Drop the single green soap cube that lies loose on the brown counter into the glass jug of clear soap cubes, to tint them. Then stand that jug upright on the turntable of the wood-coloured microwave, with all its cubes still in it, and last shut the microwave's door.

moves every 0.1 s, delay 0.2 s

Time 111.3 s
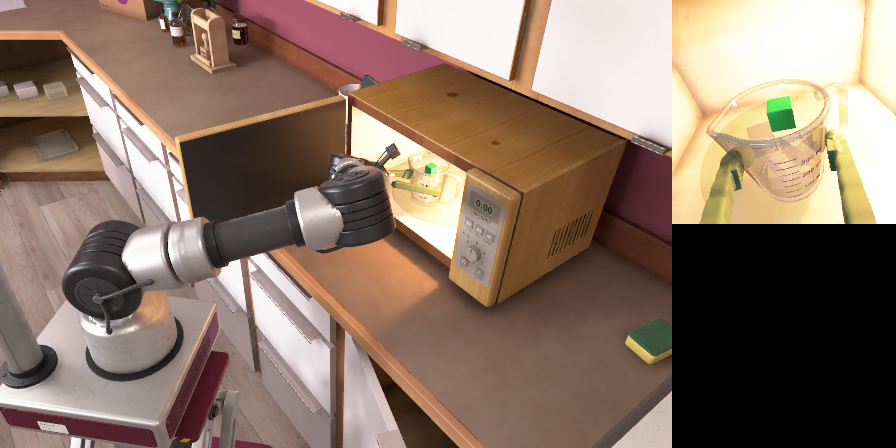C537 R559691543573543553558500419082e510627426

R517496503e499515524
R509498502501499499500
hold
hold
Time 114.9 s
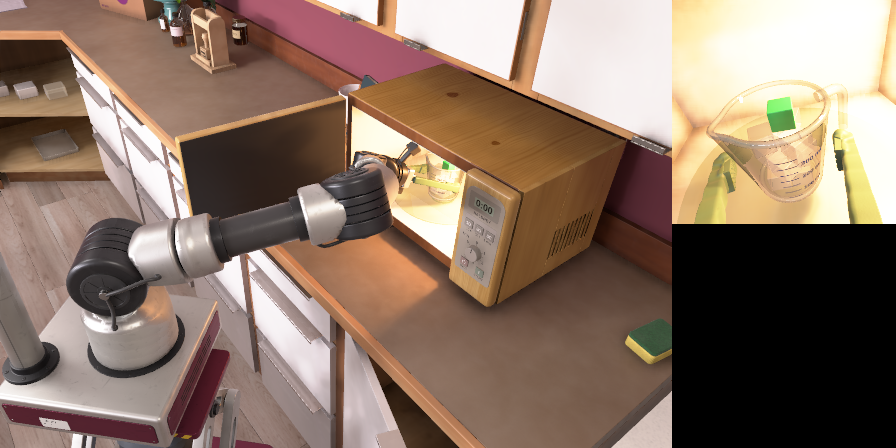C537 R570693552573542554559500419096e510631433

R480493483499500502500
R476491482499500504500e497489501
R471489478498499508500e496483495
R466486474496498512500e492472493
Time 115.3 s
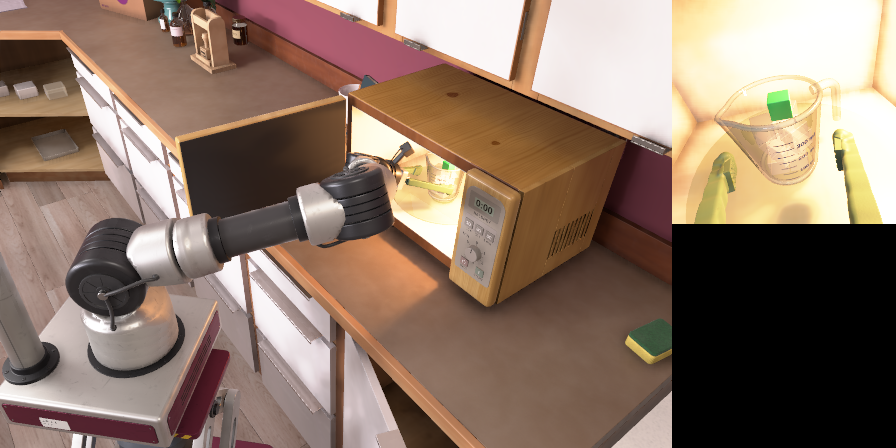C537 R564692548573543553559500419096e510628429

R462483471495497515500e487461492
R459482472495496517500e484459492
R459481472495497518500e481460493
R457480472495497518460e479461495
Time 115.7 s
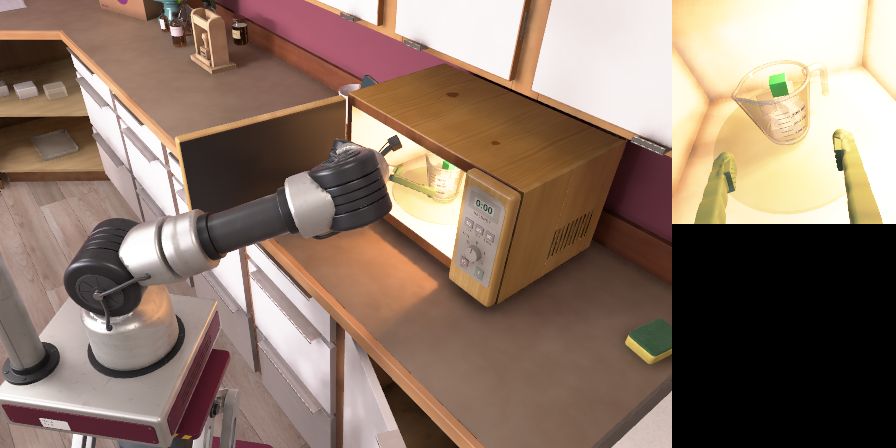C537 R550687537564556553561505421096e506614419

R456477475495498516460e479465500
R455473479495499515460e480469503
R455472483495501513460e482475508
R457470487495502510460e484479513
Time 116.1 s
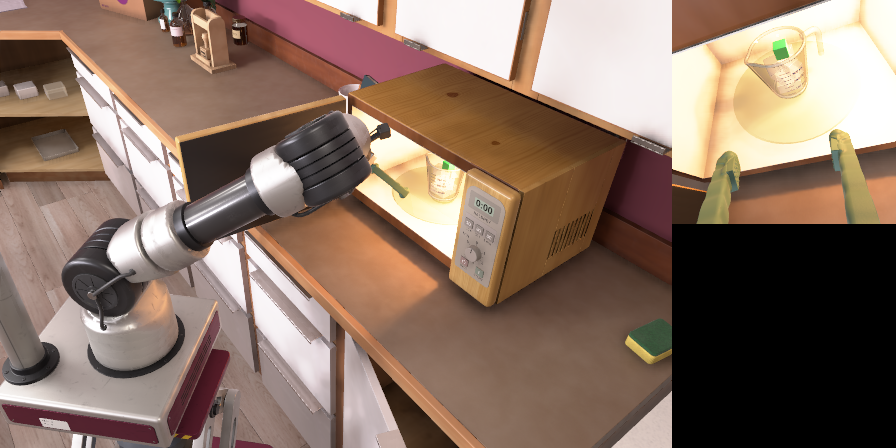C537 R532678526546573550561514422079e496595409

R457468491495503508466e485480518
R457466494495505506500e484480522
R457465496496505505500
R457465496496505505500
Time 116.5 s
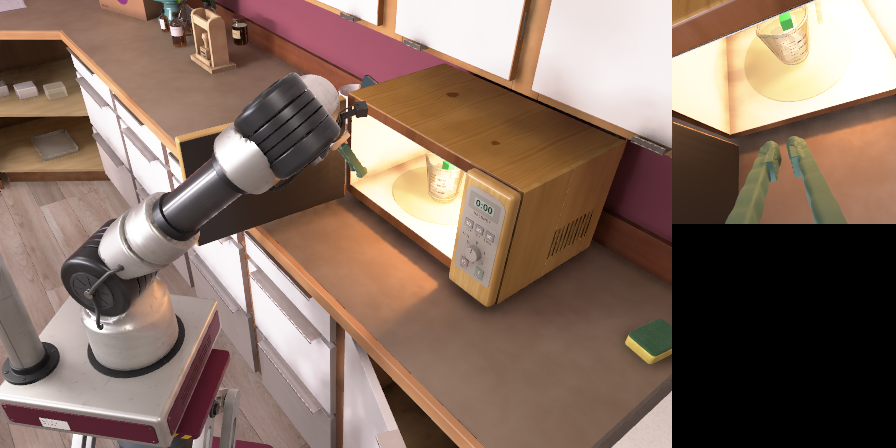C537 R513666521536582543557517419002e485582405

R457464496495506505500
R457464496495506504500
R457464496496505504500
R457464496496505505500
